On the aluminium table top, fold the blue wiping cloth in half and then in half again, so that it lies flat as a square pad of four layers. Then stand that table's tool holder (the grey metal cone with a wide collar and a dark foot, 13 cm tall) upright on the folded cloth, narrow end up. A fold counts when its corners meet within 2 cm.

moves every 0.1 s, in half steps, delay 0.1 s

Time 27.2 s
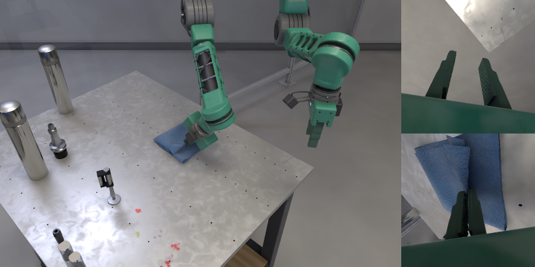C540 R487688465460582541557557441010e498597524 L573643416500600500516500599040e572603508

hold
R502498498
R511484487493500492500
R521470479485500485500
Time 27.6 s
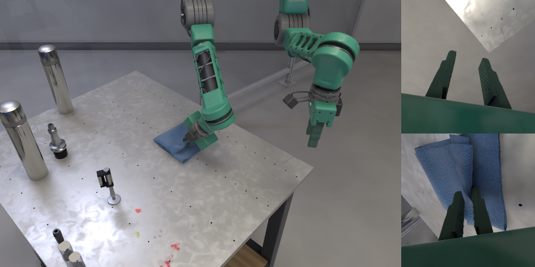C540 R487688465460582541557557441015e498597524 L573643416500600500516500599040e572603508

R515466483476500476500
R506474498472500472500
R489484513468500468500
R472494530465500464500
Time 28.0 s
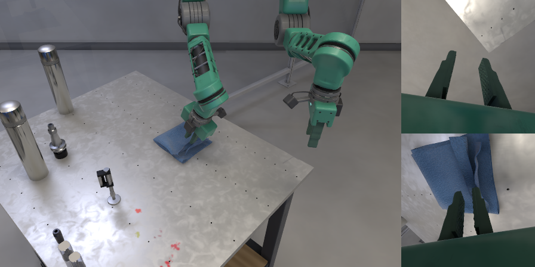C540 R489681463478595522566531432015e493606542 L573643416500600500516500599040e572603508

R457506543463500462500
R455524547461500463500
R465538539463500464500
R481544521474500478500
